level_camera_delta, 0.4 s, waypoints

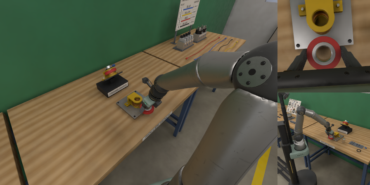R 46 539 480, -25 93 25, 71 0 70, 78. Base. Head -15 42. Camera 593, 0 67 74, 100 0 0

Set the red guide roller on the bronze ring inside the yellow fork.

R493499507500500499490 B500500500
